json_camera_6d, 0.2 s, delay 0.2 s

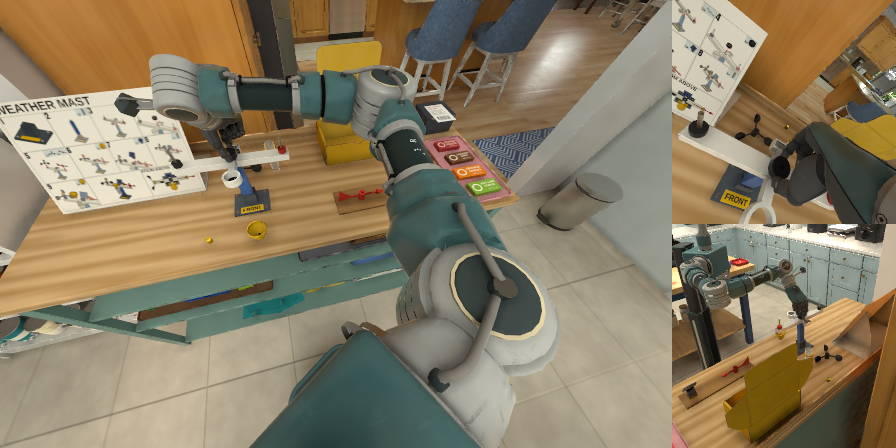R -270 -182 561, -1 55 84, -13 -83 54, 15, tips 13 26 124, 15 66 125, 7 44 63, -10 43 56, -22 42 51. Base. Head -44 56. Camera 562, 0 -56 -83
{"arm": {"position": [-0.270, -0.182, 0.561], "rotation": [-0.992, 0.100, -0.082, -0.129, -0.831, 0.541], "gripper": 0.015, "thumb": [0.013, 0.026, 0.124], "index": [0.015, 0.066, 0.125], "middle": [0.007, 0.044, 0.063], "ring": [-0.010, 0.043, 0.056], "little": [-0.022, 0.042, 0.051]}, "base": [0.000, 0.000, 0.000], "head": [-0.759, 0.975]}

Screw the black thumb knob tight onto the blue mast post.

{"arm": {"position": [-0.270, -0.180, 0.563], "rotation": [-0.986, -0.137, 0.096, 0.167, -0.826, 0.538], "gripper": 0.000, "thumb": [0.021, 0.057, 0.113], "index": [0.020, 0.037, 0.113], "middle": [0.007, 0.045, 0.063], "ring": [-0.010, 0.043, 0.056], "little": [-0.022, 0.042, 0.051]}, "base": [0.000, 0.000, 0.000], "head": [-0.757, 0.975]}
